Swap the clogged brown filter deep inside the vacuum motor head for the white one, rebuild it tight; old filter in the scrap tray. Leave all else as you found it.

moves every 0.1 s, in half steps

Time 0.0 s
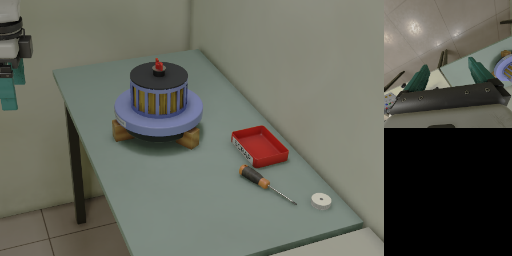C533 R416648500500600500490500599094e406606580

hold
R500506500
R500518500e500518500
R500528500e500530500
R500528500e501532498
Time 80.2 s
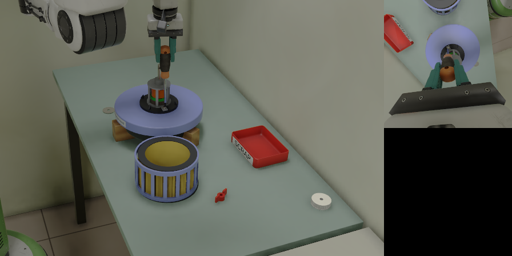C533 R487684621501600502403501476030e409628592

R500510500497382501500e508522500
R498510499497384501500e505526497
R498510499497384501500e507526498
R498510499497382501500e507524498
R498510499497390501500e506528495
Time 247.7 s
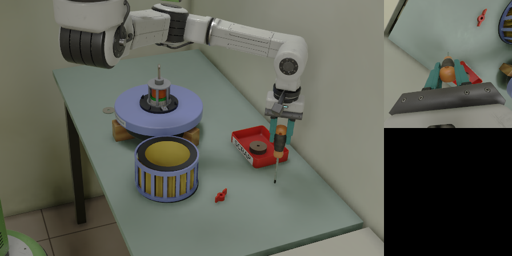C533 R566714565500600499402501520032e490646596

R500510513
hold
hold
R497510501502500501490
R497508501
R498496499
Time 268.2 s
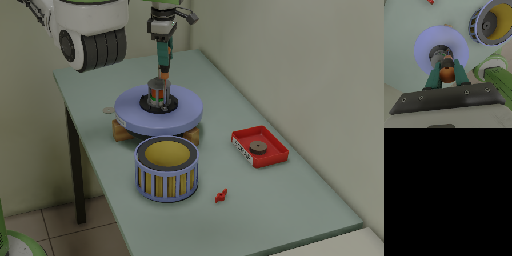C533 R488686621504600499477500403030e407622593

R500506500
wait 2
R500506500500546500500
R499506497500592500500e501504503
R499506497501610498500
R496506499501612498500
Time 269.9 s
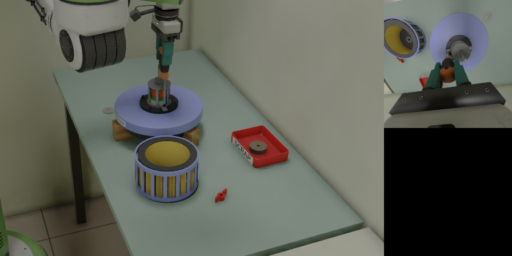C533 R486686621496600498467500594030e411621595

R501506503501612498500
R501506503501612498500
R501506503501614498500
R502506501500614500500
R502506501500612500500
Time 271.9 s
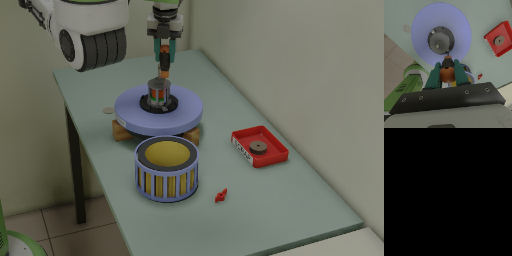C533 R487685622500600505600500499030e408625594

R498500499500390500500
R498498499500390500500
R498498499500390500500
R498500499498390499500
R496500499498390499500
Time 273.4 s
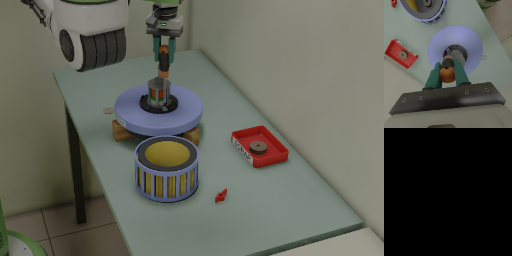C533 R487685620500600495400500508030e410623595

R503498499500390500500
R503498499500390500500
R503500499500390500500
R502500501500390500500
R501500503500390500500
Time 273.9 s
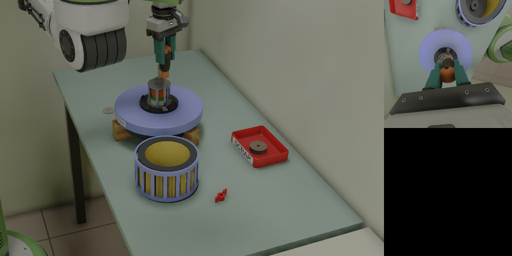C533 R487685620504600498441500419030e408627593

R501500503500396500500
R502506501500434500500
R500512500500476500500
R500510500
R500506500
hold
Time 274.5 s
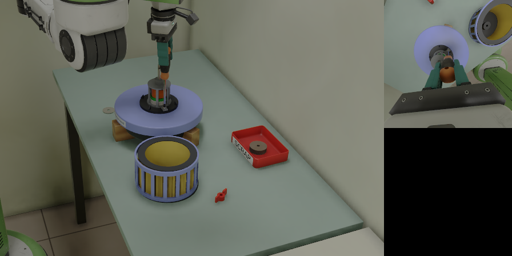C533 R488686621504600499477500403030e407629593

hold
R498506499500546500500
R499506497500592500500
R499506497500610500500e505494504
R498506499500612500500
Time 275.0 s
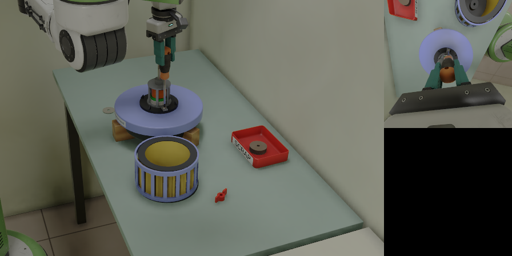C533 R487686620503600497425500434030e408629593

R498506499500614500500
R498506499500614500500e505496504
R497506501500612500500
R497506501500612500500e505492504
R497506501503614499500
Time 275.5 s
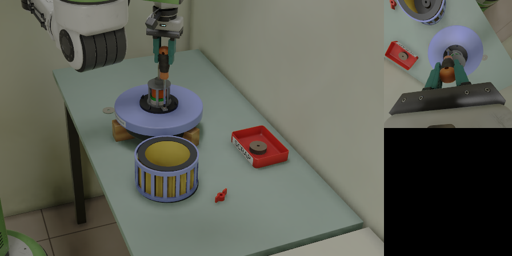C533 R486686620499600495405500531030e410627595

R497506501503614499500e502492501
R499506502500612500500
R499506502500612500500
R499506502501612498500e499494502
R501506503501612498500
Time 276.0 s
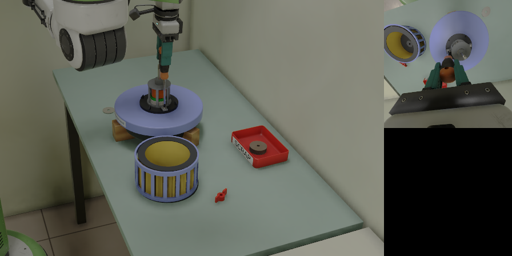C533 R486686621496600499477500597030e411625595

R501506503500612500500
R501506503501614498500e499494497
R502506501501614498500
R504506501501608498500
R504506501500584500500
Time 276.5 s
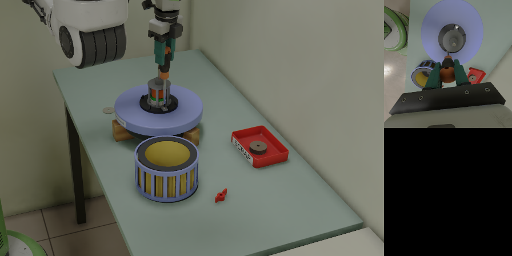C533 R487686622496600503567500574030e410623595

R498500499500466500500e500502500
hold
hold
R500500500
hold
R500500500500504500500
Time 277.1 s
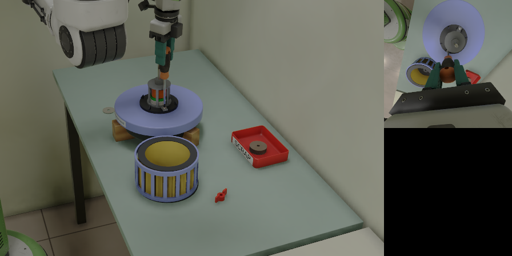C533 R486686622496600502550500586030e410623595

R502504501501518498500
R502504501501530498500
R502506501500532500500
R502506501500526500500
R502506501501516498500
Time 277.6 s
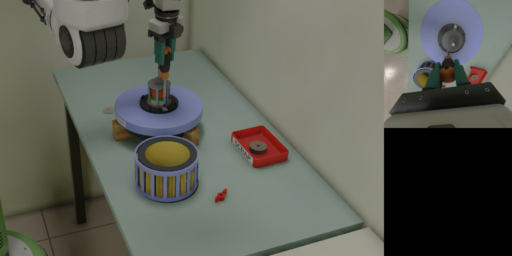C533 R487686622496600503567501575030e410624595

hold
hold
R503502499501496498500e500494500
R501500498501490498500
R501494498501490498500
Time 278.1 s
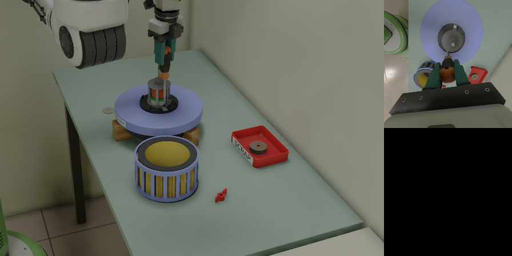C533 R487686622496600503566500575030e410623595

R502490501501492498500
R502484501500482500500
R500482500499462502500
R503478499500434500500
R508476500500410500500e510486507
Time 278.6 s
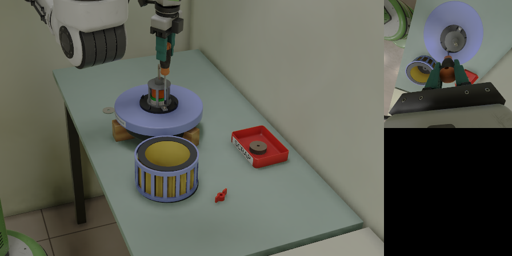C533 R487682622496600502540500592030e411622595

R517480505500398500500e522488511
R526488512499392502500e531496516
R533496523500390500500e540502519
R537498537500392500500e540502519
R528500551500392500500e541504517
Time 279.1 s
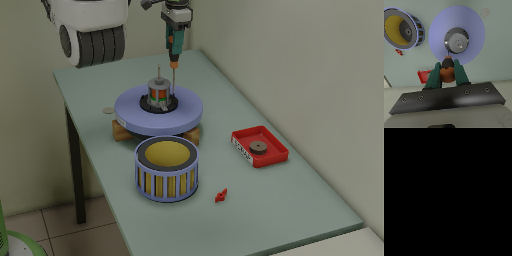C533 R494679627496600497446500584030e419620599

R514500561500392500500e530508511
R494500565500392500500e515504507
R476500564500392500500e499502497
R457498551502392501500e478502491
R444498537502392501500e466500487
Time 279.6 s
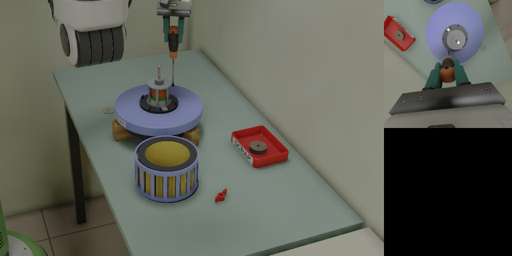C533 R491679642500600495400500499030e422621600

R444502518500392500500
R451498503500392500500
R460502494500392500500e460500481
R471504491500392500500e467502484
R483510493500394500500e475508486
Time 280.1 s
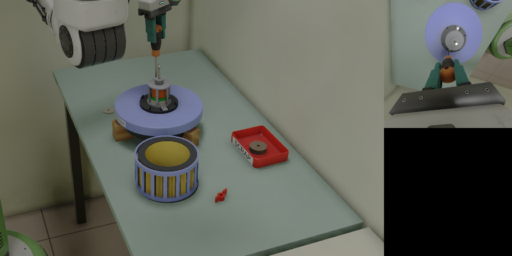C533 R479679644504600498448500415030e411622595

R495518496500400500500e486512491
R498516499500422500500e493508496
R500512500500448500500e498502499
R500506500500472500500
hold
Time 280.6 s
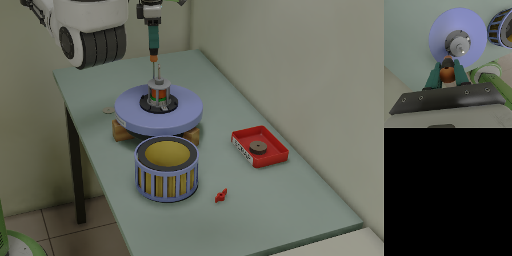C533 R478683644505600501507500400030e409624594

hold
hold
hold
R500504500
R500506500
R500508500
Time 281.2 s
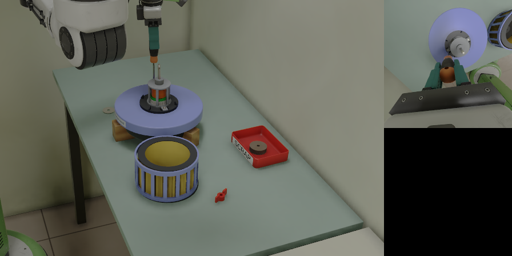C533 R478684644505600501507500400030e409625594

R500510500
R500510500
R500508500500508500500
R500506500500548500500
R501506498500590500500e507500504
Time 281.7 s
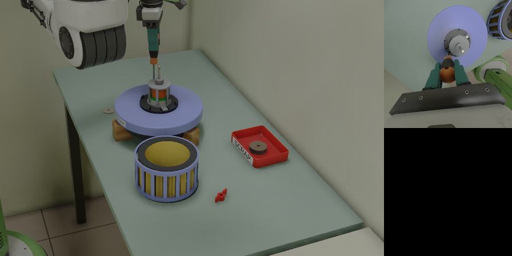C533 R478685644505600499484500401030e409626594

R499506497500610500500
R499506497500616500500
R496506499500618500500e504500501
R496506499500616500500
R496506499501616498500e507498504
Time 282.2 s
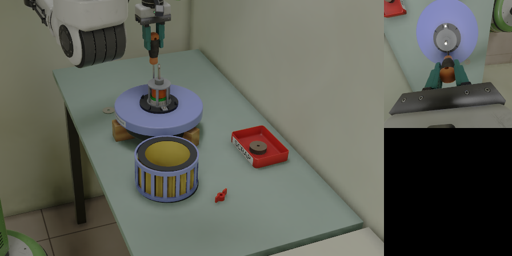C533 R478685643502600495406500465030e411625595

R498506499502618501500
R498506499502618501500e507496504
R497506501500616500500
R497506501501616498500e500496500
R499506502501616498500
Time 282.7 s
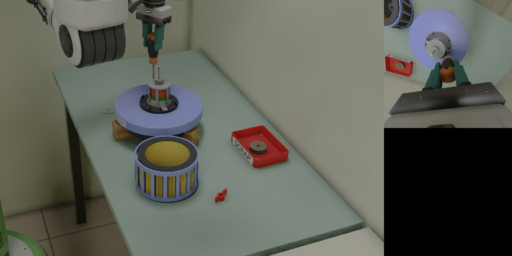C533 R477685643497600496425500566030e413624596

R499506502501618498500e498492499
R499506502501618498500
R501506503501616498500
R501506503501616498500e498496499
R501506503501618498500
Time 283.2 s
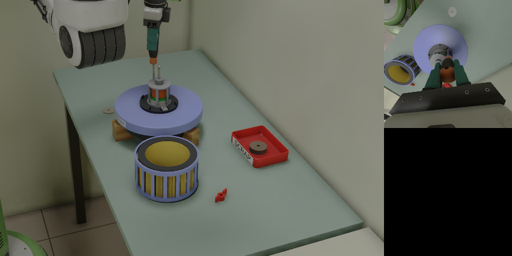C533 R477685644495600501522500598030e413622596

R502506501501618498500
R502506501501616498500e491504495
R504506501501616498500
R504506501501618498500e491504495
R504506499500610500500
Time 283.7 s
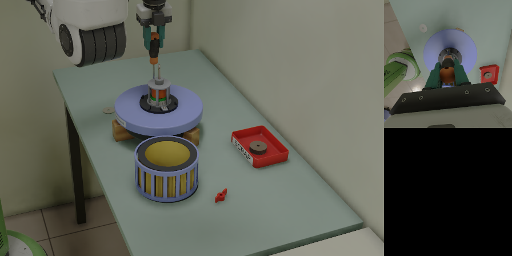C533 R478685645498600504596500528030e411621595

R503506499501568498500
R500506500501526498500
hold
hold
R501498498
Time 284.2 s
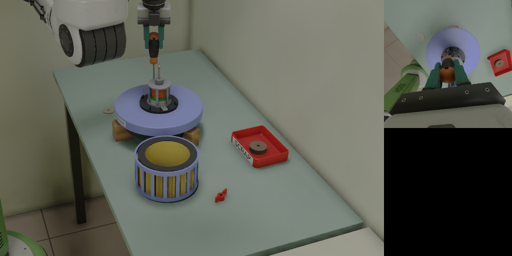C533 R478685645500600505600500508030e410622595

R501492498500492500500
R498492499500452500500e499488502
R496496499500410500500e503488505
R496498499500390500500
R498498499500386500500
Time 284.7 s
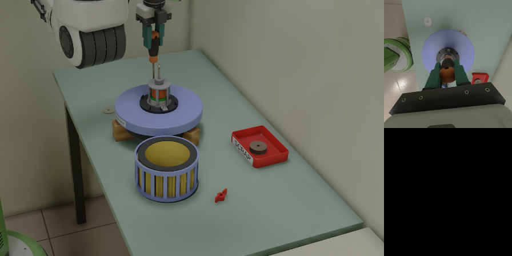C533 R477684644497600504574500567030e411620595

R499500497500386500500e509504505
R499498497500386500500e509498505
R499498497500384500500
R501500498500384500500
R501500496500384500500
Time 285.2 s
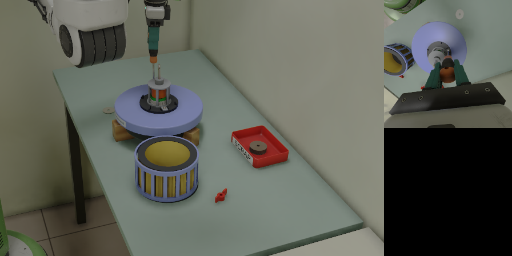C533 R477684644495600499477500597030e413622596

R501500496498384499500
R501500498498384499500e500494500
R501500498500386500500
R501498498499386502500e498496499
R503500499500384500500
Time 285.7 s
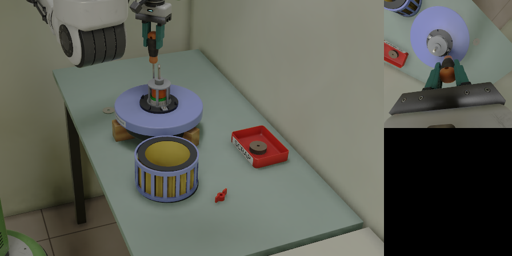C533 R477684643499600495404500526030e412623596

R504498501500384500500e493504496
R503500499500384500500
R502500501500386500500e491502495
R502500501500386500500
R502498501500384500500e491500495
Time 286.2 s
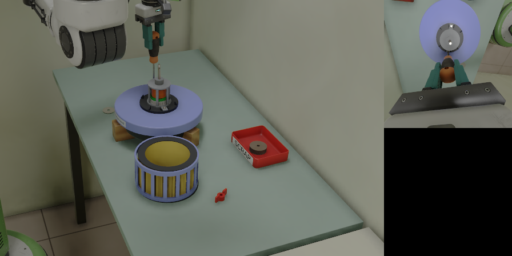C533 R478684643503600497431500428030e411624595

R501500503500384500500
R501500503500384500500e493498496
R501500503500392500500
R500506500500432500500
R500514500500484500500
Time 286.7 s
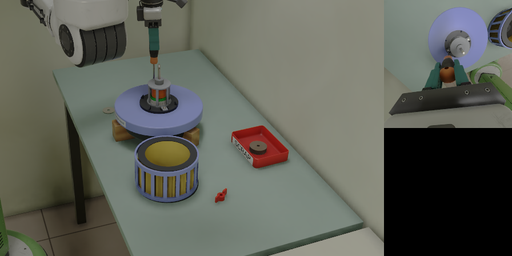C533 R478685644505600500506500400030e409625594

R500510500500544500500e500500500
R501506498500590500500e505494504
R499506497500612500500
R499506497500616500500
R498506499500618500500e509500505
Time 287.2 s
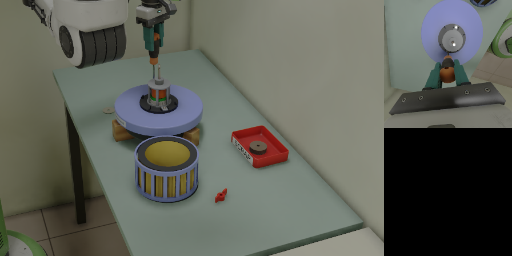C533 R478685643503600496429500430030e411625595

R498506499501618498500
R498506499501618498500e507496504
R498506499503618499500
R498506499503618499500
R498506499501618498500e507496504
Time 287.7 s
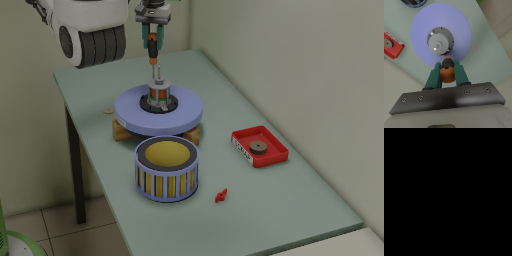C533 R477685643499600495404500529030e412624596

R499506502500618500500
R499506502500618500500
R499506502501618498500e498496499
R499506502501618498500
R499506502501618498500
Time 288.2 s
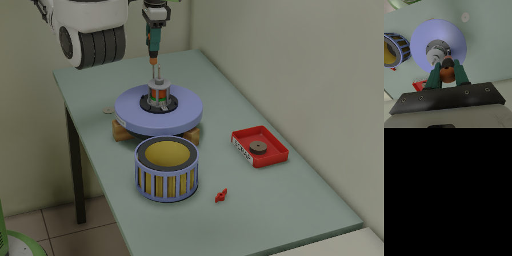C533 R477685644495600499480500598030e413622596

R501506503501618498500e494496498
R501506503501616498500
R502506501500616500500
R502506501501618498500e491504495
R502506501501618498500
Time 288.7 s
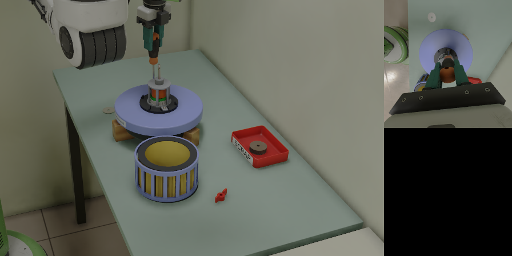C533 R477685644497600504576500565030e411621596

R504506501500618500500e491498495
R504506499500610500500
R503506499500570500500
hold
hold
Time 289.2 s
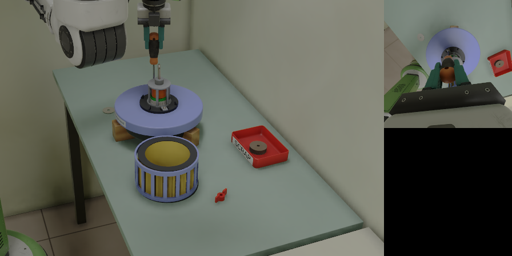C533 R478685644499600505600500508030e410621595

hold
R500498500
R500492500500494500500
R498490499500454500500
R498494499500410500500e505492504
R498500499500390500500
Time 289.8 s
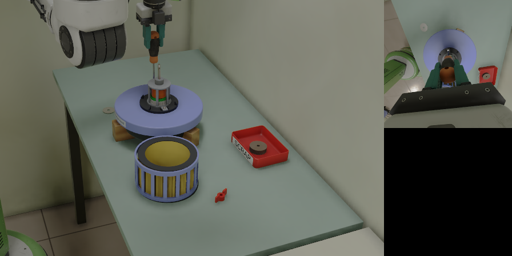C533 R477684644498600504587500550030e411620595

R496500499500386500500e507496504
R499500497500384500500
R499498497500384500500e507498504
R499500497500386500500
R499498497500386500500
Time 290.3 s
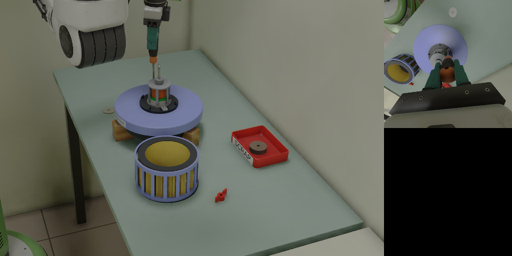C533 R477684644495600500498500600030e412620596

R501500496498384499500e502504501
R501500496498384499500
R501500498500384500500e500502500
R501500498500384500500
R501498498500384500500e496502499
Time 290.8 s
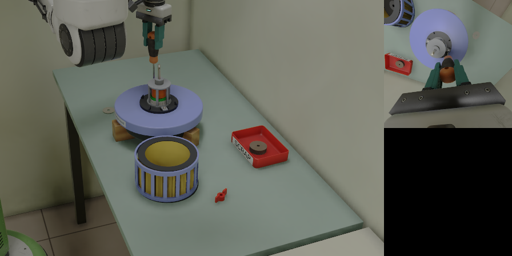C533 R477684643498600496411500546030e413622596

R503500499500386500500
R503498499500386500500e496500499
R502498501498384499500
R502500501498384499500
R504500501500384500500e493504496
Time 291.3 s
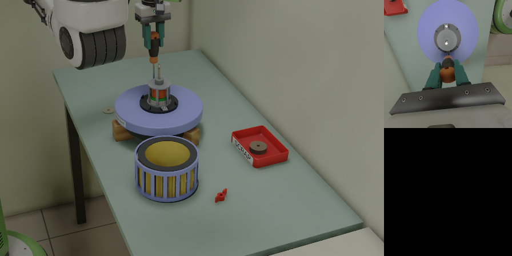C533 R478684643503600496417500444030e411623595

R504500501500386500500
R501500503500386500500e491494495
R501500503500384500500
R501498503500392500500
R500508500498432499500
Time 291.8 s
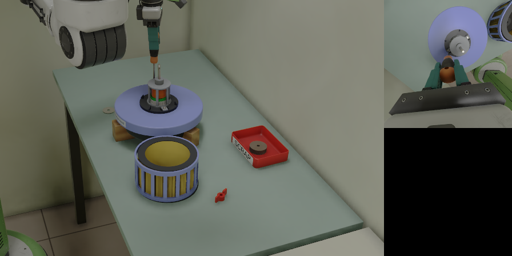C533 R478685644505600500502500400030e409623594

R500514500500482500500
R500510500500542500500e502502501
R501506498500590500500e507496504
R499506497500614500500
R499506497503618499500
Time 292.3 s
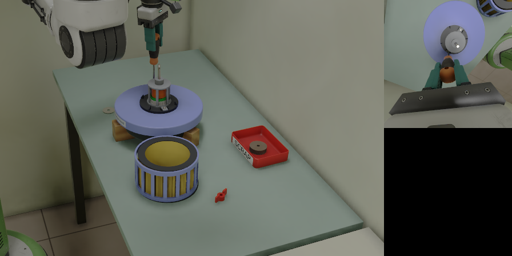C533 R478686643504600497445500416030e410623595

R497506497501618498500e507502504
R498506499500618500500
R498506499500618500500e509494505
R498506499501618498500
R498506499501618498500
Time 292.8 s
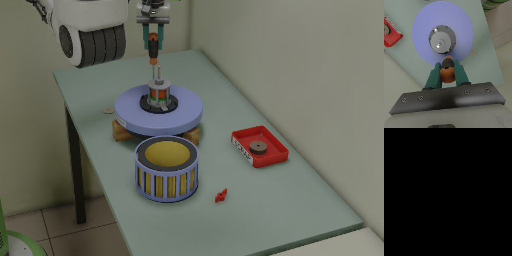C533 R477686643500600495400500508030e412623596

R498506499501618498500e507498504
R497506501501618498500
R499506502501618498500
R499506502500618500500e500494500
R499506502501618498500
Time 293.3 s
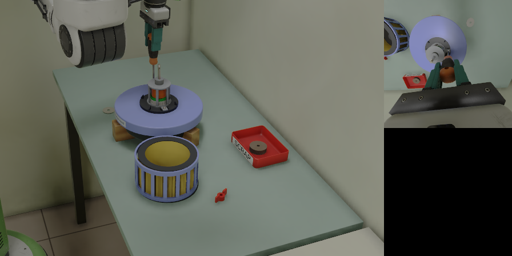C533 R477686644495600498459500591030e413621597

R499506502501618498500
R502506501500616500500e498496499
R502506501500616500500
R501506503501618498500
R501506503501618498500e489502495
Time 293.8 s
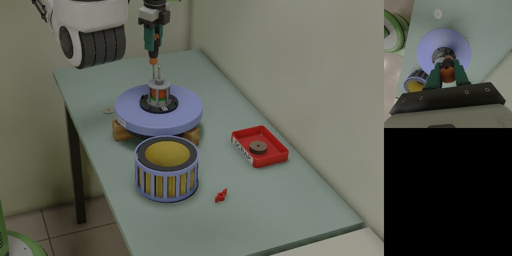C533 R477686644496600503560500580030e412621596

R502506501500618500500
R504506501500618500500e491500495
R502506501500610500500
R502504501500570500500
R501504498500528500500
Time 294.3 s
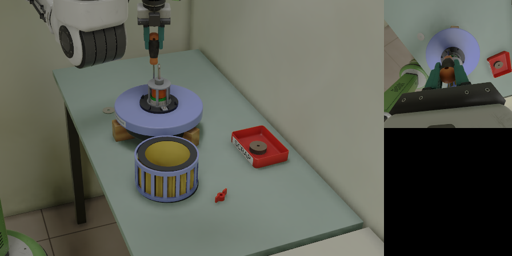C533 R478686645499600505600500509030e410621595

hold
hold
R500498500
R500492500500494500500
R498492499500454500500e501492503
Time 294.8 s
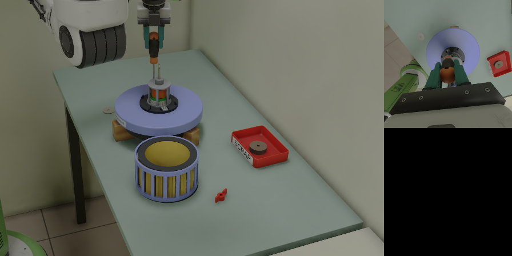C533 R478685644499600505599500514030e410621595

R498496499500410500500e505492504
R498498499498390499500
R498498499500386500500e507498504
R499500497500384500500
R499500497500384500500e507498504
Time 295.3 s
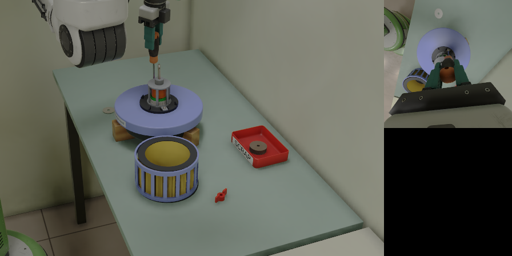C533 R477685644496600502540500592030e412620596

R499500497500384500500
R499498497499384502500e505500504
R499500496498386499500
R501500496498386499500e500500500
R501500498500384500500
